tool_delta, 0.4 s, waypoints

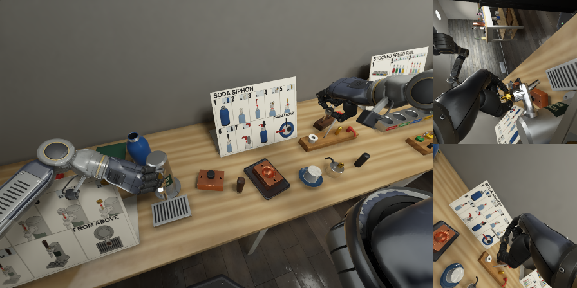R 321 349 428, 11 94 32, -54 -21 82, 9, tips 18 30 106, 18 62 108, 6 45 64, -10 42 58, -22 41 52. L -180 494 300, 52 65 56, -74 0 68, 10, tips 16 -29 124, 17 -65 125, 6 -43 73, -10 -40 65, -21 -39 59. Base. Head -17 49. Camera 725, 0 75 66, 100 0 0

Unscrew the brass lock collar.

R500500500500500500497t500501499i500495498r500500500l501499501 L501500500499500499490t506455474i507544473m500500496r500500496l501500496 B500500500 E501500
